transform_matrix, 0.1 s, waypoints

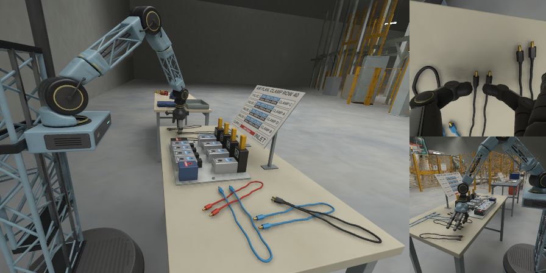R 578 472 893, 0 17 -99, 2 98 17, 18, tips 0 -22 158, 30 125 157, 0 19 160, -30 125 157. Base. Camera 377 -852 1309, 27 91 -32, 96 -27 5
matrix: -1.000 0.024 0.004 0.578 0.024 0.985 0.172 0.472 0.001 0.172 -0.985 0.893; gripper: 0.018; thumb: 0.000 -0.022 0.158; index: 0.030 0.125 0.157; middle: 0.000 0.019 0.160; ring: -0.030 0.125 0.157
base: 0.000 0.000 0.000

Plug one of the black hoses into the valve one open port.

matrix: -1.000 0.024 0.001 0.580 0.024 0.986 0.163 0.469 0.003 0.163 -0.987 0.887; gripper: 0.019; index: 0.030 0.124 0.156; ring: -0.030 0.124 0.156
